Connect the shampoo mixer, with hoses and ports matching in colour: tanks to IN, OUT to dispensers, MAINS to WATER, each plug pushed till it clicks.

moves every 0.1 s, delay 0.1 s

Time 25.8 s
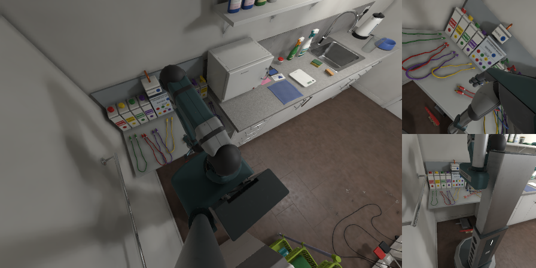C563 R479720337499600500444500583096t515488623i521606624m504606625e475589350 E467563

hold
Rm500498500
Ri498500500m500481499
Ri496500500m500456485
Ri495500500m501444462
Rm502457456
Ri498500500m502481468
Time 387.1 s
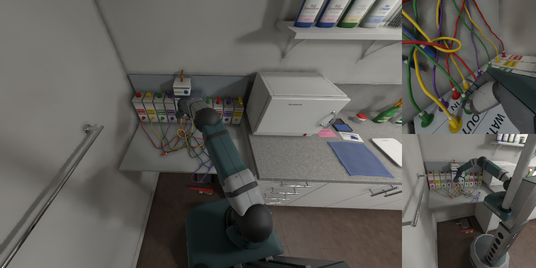C549 R470676444539570560411546504003t515534624i516559626m507545563e507588341 E490549

R500501502t500515495
R500501503
R500500504
R500500504
R500500503
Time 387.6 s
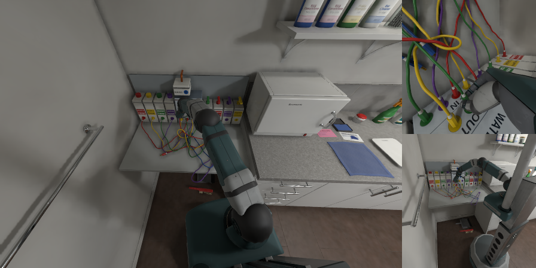C549 R470676446539570560411546504003t514534624i516560626m507545563e507591342 E490549

hold
R499499502499500500500t501516494i503484494
R499498503t501519493i504481493
R499498503t501522491i504478491
R499498503t500525490i503475489
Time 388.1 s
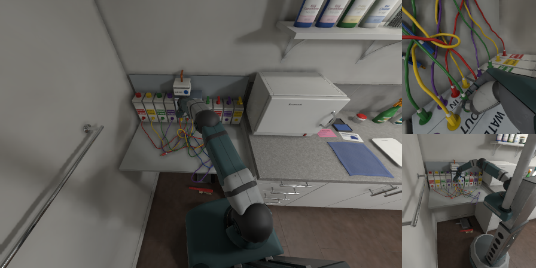C549 R470676447540570559412546504002t516535624i517559626m507545563e507592342 E490549

Rt500528488i502473487
Rt501530486i502470485
hold
hold
hold
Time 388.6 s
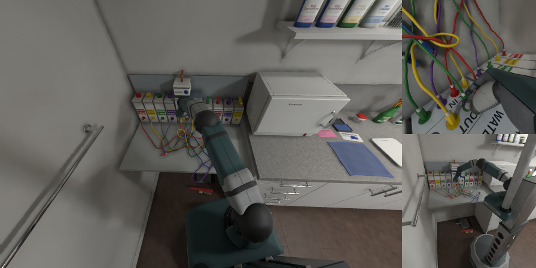C549 R470675447540570559412546504001t516535624i517559626m507545563e507592342 E490549

R499499502
hold
R498498502
R498498503
hold
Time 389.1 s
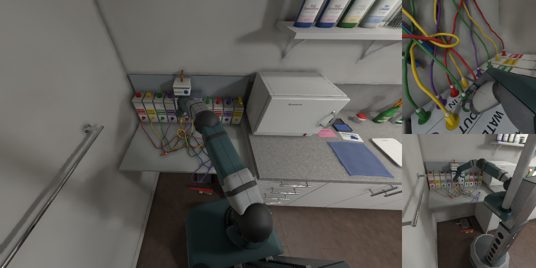C549 R470675447540570559412546504001t516535624i517559626m507545563e507593342 E490549

R499499504
R499499505
R499499505
hold
R500499503
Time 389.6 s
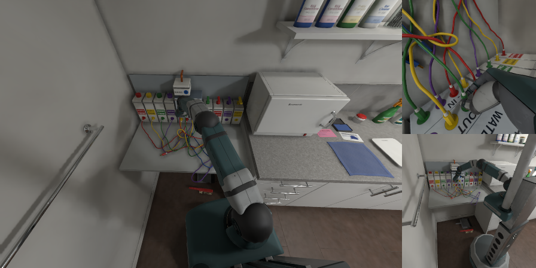C549 R469675448540570559412547504001t517535624i517559626m507545563e507594343 E490549

R500499502t499529487
hold
hold
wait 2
R500499503t500534483i506465481
R501498503t500535482i506464480
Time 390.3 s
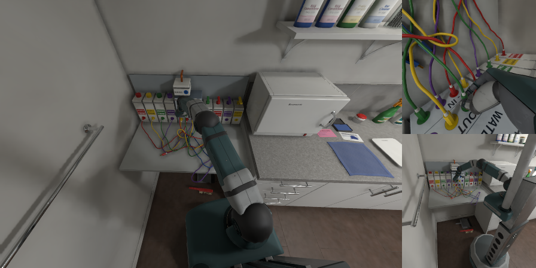C549 R469675448540570559412546504001t517535624i517559626m507545563e507593342 E490549

R502498505501500500500i506464479
R502498508
R502497509
R502498509
R502497510501501500500
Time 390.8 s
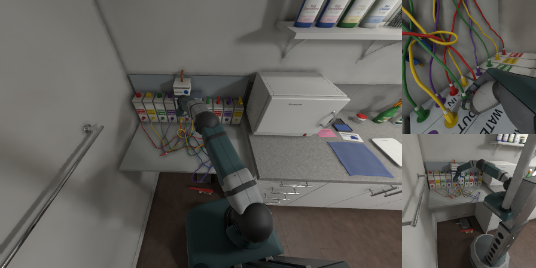C549 R470675449540570559412547504001t516536624i517559626m507545563e507595343 E490549

R503497512
R503497513t504535482i506464479
R503497514
R505497514
hold
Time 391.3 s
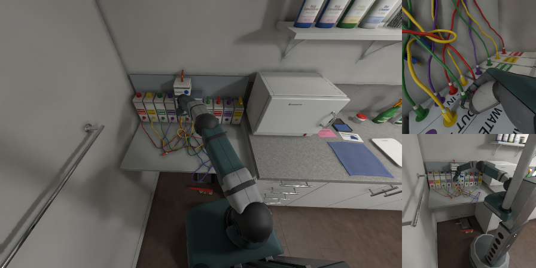C549 R470675451540571558412547504001t520536624i517559626m507545563e507598345 E490549

R504498507
R501500502
R501500502
R502500503501500500500
R501499503
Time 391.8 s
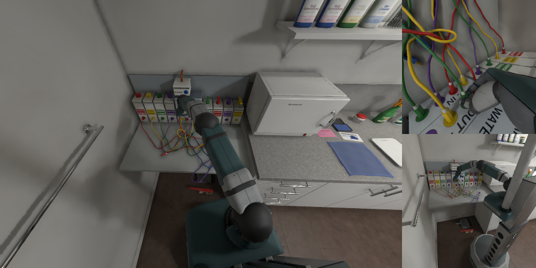C549 R470675450540570559412547504001t520536624i516560626m507545563e507596343 E490549

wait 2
R502498504t502540477i508459474
R503498504t502541476i509458473
R503498505i509457472
R504497506
R504497508
